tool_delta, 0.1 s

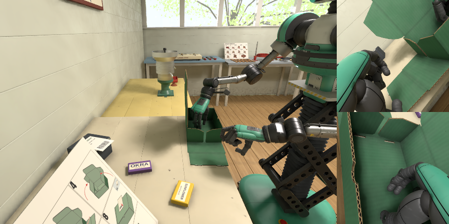R 165 452 880, 3 100 4, -65 5 -75, 35, tips 15 21 125, 23 70 125, 7 72 125, -10 40 66, -21 39 60. L 223 410 610, -48 86 16, 77 50 -40, 29, tips 16 -17 107, 16 -78 108, 6 -43 74, -10 -40 66, -22 -39 59. Base. Camera 470, -1 40 92, 100 1 0

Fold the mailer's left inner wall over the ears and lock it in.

R499491520507500500495t500500500i499487498m501503501r500500499l500500500 L497515514504486506501t500500500i500499500m500500501r500500500l500500500
